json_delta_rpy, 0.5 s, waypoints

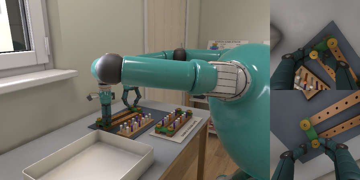R 593 -14 52, 0 -1 -100, 52 85 -1, 16, tips 0 -17 145, 12 16 146, -12 15 146. L 570 222 50, 0 1 -100, 69 -73 0, 15, tips 0 15 144, 12 -16 146, -12 -17 146. Base. Camera -55 900 445, 54 -80 -27, -83 -56 -2

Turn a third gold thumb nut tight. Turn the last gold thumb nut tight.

{"right": {"position": {"x": -0.3, "y": 0.6, "z": -0.1}, "rotation": {"roll": 0.0, "pitch": -0.7, "yaw": -44.8}, "grip": 0.01, "thumb": {"thumb_x": 0.0, "thumb_y": 20.0, "thumb_z": -8.0}, "index": {"index_x": 0.0, "index_y": -15.0, "index_z": -6.0}, "middle": {"middle_x": 0.0, "middle_y": -15.1, "middle_z": -5.0}}, "left": {"position": {"x": -0.8, "y": -0.7, "z": 0.1}, "rotation": {"roll": 0.2, "pitch": 0.6, "yaw": -49.1}, "grip": 0.00, "thumb": {"thumb_x": 0.0, "thumb_y": -23.0, "thumb_z": -11.9}, "index": {"index_x": 0.0, "index_y": 18.0, "index_z": -7.2}, "middle": {"middle_x": 0.0, "middle_y": 20.1, "middle_z": -8.1}}}
